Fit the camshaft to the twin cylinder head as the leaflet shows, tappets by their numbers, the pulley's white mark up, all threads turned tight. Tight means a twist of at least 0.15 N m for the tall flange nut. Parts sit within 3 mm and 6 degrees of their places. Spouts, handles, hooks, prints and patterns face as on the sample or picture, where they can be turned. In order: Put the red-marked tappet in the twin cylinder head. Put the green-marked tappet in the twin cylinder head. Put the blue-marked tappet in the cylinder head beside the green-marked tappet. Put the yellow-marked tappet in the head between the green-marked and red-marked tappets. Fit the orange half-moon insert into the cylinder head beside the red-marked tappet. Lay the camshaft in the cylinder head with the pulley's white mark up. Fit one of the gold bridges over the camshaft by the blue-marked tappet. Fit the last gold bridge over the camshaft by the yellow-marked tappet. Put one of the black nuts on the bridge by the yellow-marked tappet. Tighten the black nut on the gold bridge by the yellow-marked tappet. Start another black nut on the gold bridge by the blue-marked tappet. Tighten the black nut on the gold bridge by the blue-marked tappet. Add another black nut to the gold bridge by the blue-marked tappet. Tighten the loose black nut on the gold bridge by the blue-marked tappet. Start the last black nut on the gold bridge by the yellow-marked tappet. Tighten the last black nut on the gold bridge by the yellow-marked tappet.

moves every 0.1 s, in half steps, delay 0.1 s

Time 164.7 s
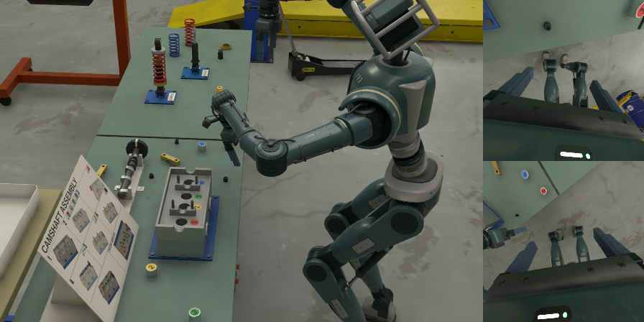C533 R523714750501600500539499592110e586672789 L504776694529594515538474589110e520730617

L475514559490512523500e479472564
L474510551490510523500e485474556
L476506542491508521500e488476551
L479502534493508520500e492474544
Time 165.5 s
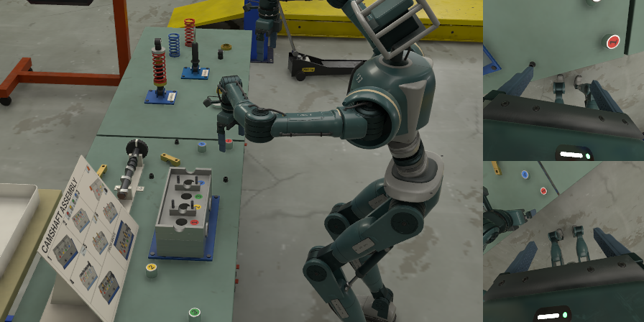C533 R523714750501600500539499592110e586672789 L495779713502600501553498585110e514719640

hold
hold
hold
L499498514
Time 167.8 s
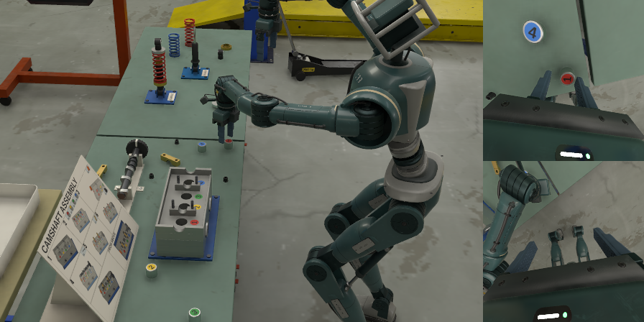C533 R523714750501600500539499592110e586672789 L490795744499600500554501584046e519727675

L508520503
L502514501
hold
hold
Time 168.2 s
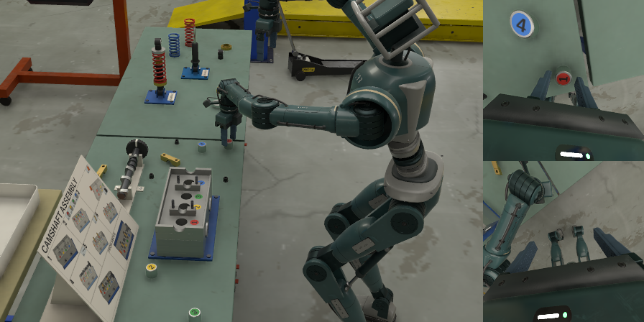C533 R523714750501600500539499592110e586672789 L492798745500600500554500584046e520729676

L500500500500500500480
hold
hold
hold
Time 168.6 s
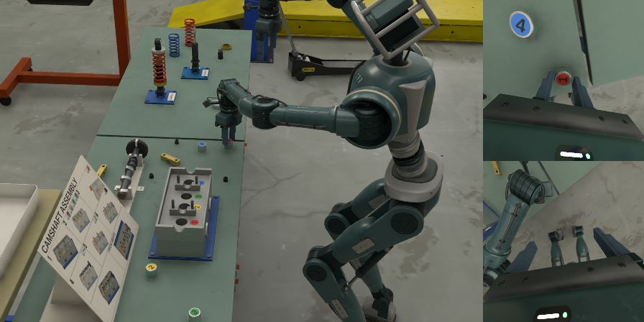C533 R523714750501600500539499592110e586672789 L492798745500600500554500584032e520729676

hold
L500500500500500500494
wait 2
L500484500
L499466494500502500500
L493448472500510500500
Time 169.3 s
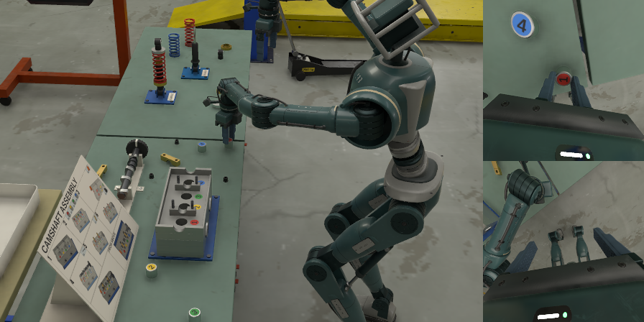C533 R523714750501600500539499592110e586672789 L492796745500600500554500584030e520729676

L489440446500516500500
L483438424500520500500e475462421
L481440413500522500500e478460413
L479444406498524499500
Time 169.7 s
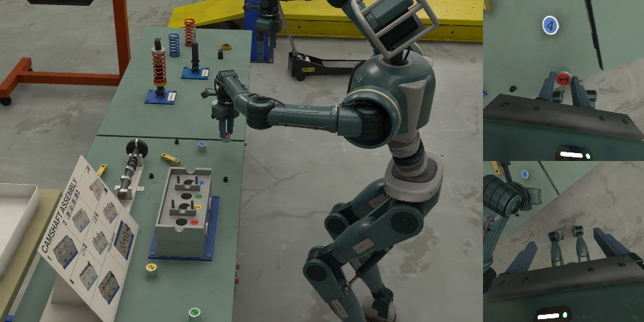C533 R523713750501600500539499592110e586672789 L489783732499600500564500577030e515722664

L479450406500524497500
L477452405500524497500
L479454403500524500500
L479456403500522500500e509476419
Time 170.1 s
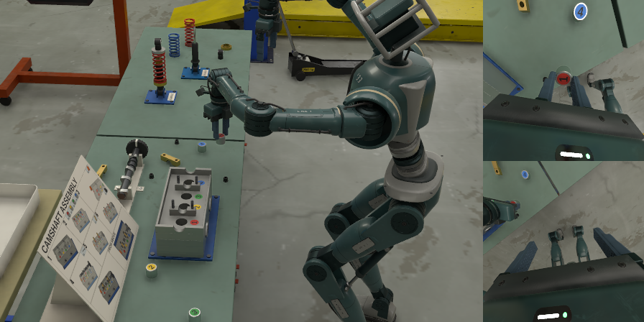C533 R523714750501600500539499592110e586672789 L485773712500600500577500564025e514717644

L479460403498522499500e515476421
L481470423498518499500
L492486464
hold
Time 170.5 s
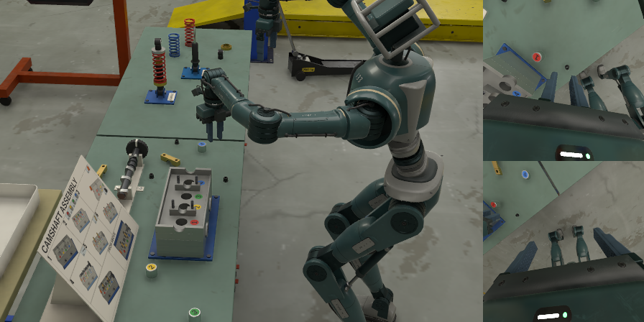C533 R523714750501600501539499592110e586672789 L480765694500600500585499552025e516712628

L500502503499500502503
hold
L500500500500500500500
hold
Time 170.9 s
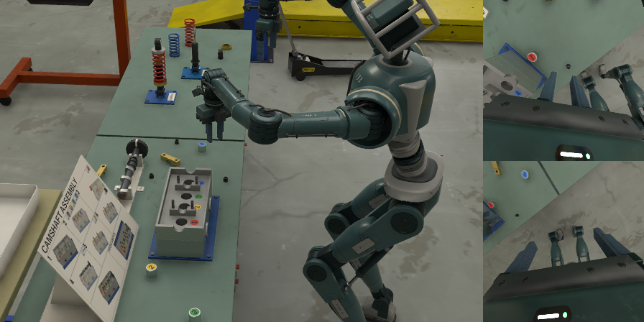C533 R523714750501600500539499592110e586672789 L481765694500600500585500552028e516712627

hold
L489508489498514499500
L474520478494530498518
L458536463490550497500
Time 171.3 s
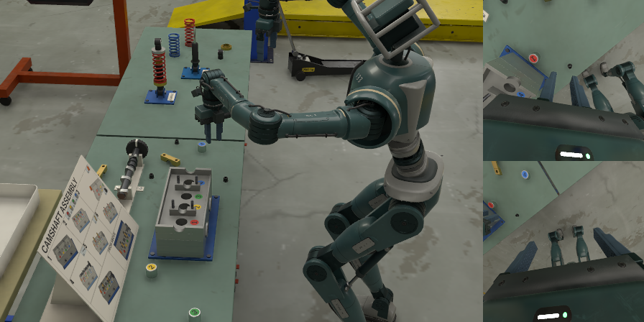C533 R523714750501600500539499592110e586672789 L479766692501600499589500546028e516713627

L447548454485568496500
L443556449484576498500
L445562453484576501500e496518515
L452570458483576502500e497518513
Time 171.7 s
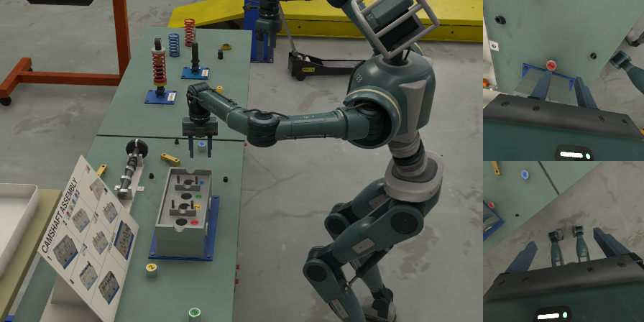C533 R523714750501600500539499592110e586672789 L468777683500599488600500499046e516717630

L460570467485570503500
L476558482491548506500
L490544493495524504500
L498526499499508502500
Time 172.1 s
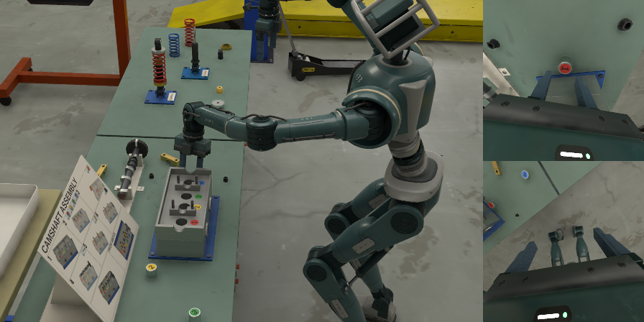C533 R523714750501600500539499592110e586672789 L461791677491598481590500457046e515721632

L499512502
hold
hold
L502500501
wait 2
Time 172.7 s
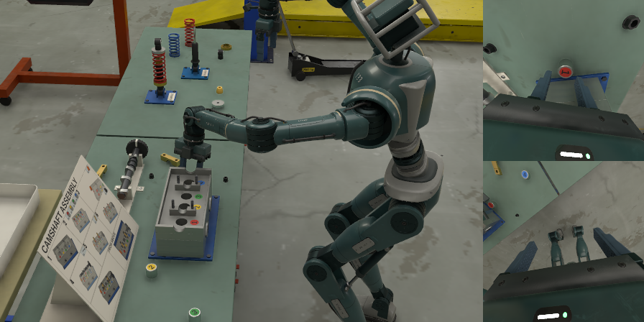C533 R523714750501600500539499592110e586672789 L461793677491598481590500456046e515723632

hold
L504508501
L506518502
L504524501
L502520501
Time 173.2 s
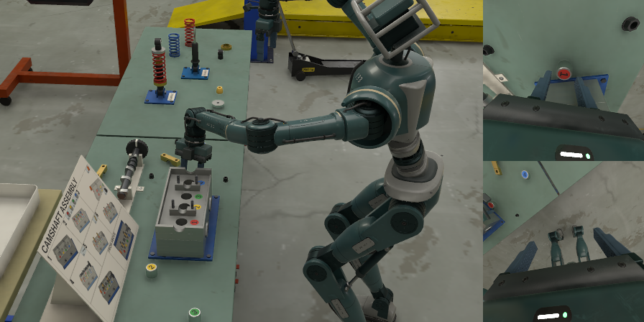C533 R523714750501600500539499592110e586672789 L462795677491598481590500456046e515724632

L500512500
hold
L500500500
L500500500500500500481
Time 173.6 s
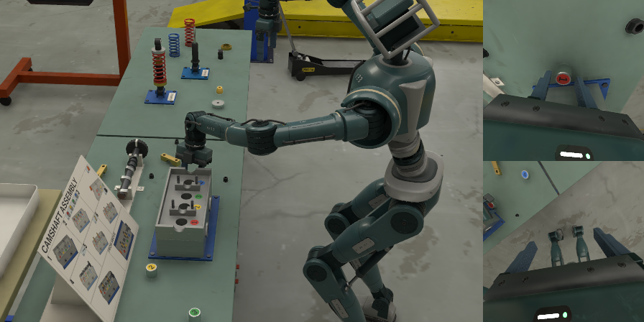C533 R523714750501600500539499592110e586672789 L462798677491598481590500456046e515725632

L500500500
hold
hold
hold
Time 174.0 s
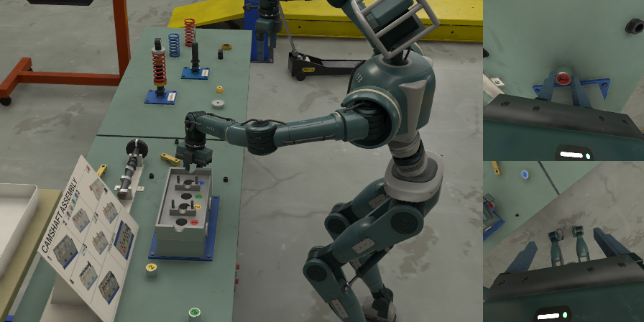C533 R523714750501600500539499592110e586672789 L462798677491598481590500456031e515725632

hold
L500500500500500500494
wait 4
L500482500500496500500
L500460500500486500500
L503432500500462500500
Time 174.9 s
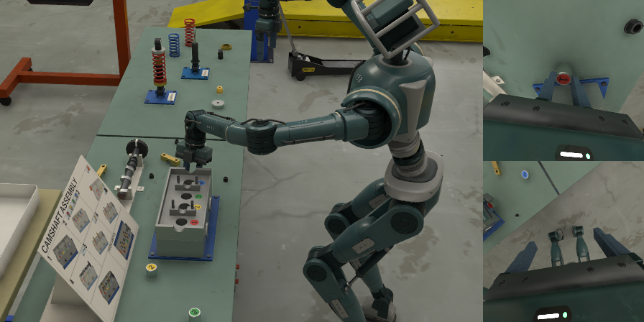C533 R523714750501600500539499592110e586672789 L462795677491598481591500458030e515725632

Re498500499 L505412496500438500500e497460510
L505402494500426500500e498456509
L503400490501424498500e500456510
L503400482501422498500
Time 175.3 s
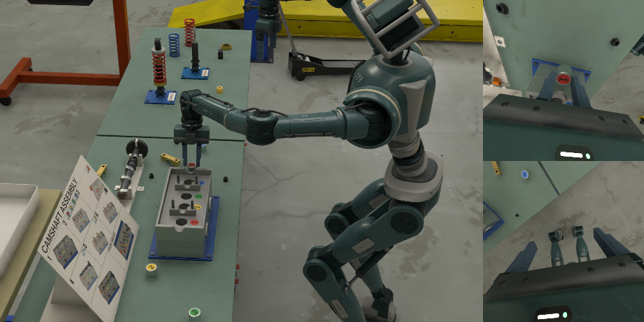C533 R523714750501600500539499592110e586672789 L463777676500598479600501502030e515717633

L504398478498422499500
L503400472498422499500
L502408464500422500500
L501414453500420500500
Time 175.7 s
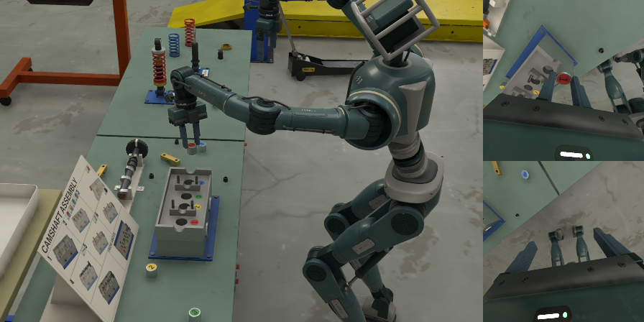C533 R523714750501600500539499592110e586673789 L463755671512598482582500557030e515709634

L501418443500420500500e511462476
L499430432500422500500e516458467
L497446422500424500500e515470464
L496464409501422498500e517486455
